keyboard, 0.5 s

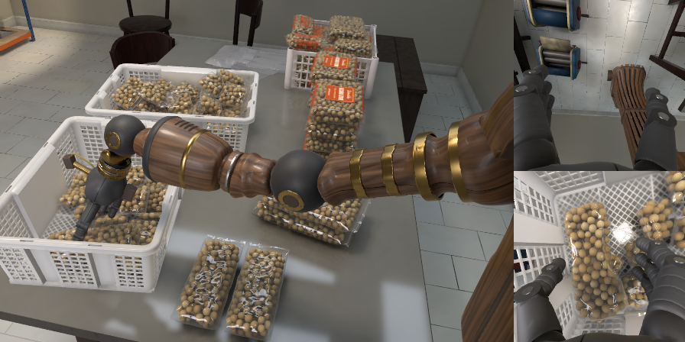R -320 633 684, -41 91 -3, 13 10 99, 97, tips 0 -58 145, 23 56 147, 0 57 147, -23 56 147. L -123 381 -124, 0 100 0, 20 0 98, 126, tips 0 76 145, 23 -74 147, 0 -74 147, -23 -74 147. Camera 728, 3 58 82, 100 -4 0

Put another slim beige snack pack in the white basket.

R> d3 r106 w1 k3 e1 j2 z9 thumb 0 3 1
